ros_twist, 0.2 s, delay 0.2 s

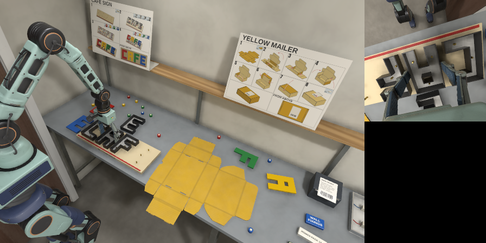R 441 -51 827, -1 0 -100, 0 100 0, 97. Base. Camera -151 -836 1760, 66 36 -66, 52 -85 5

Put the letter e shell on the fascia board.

twist: {linear: {x: 0.000, y: 0.000, z: 0.033}, angular: {x: 0.00, y: 0.00, z: 0.00}}
gripper: {position: 0.097}
cmd_vel: {linear: {x: 0.000, y: 0.000}, angular: {z: 0.00}}
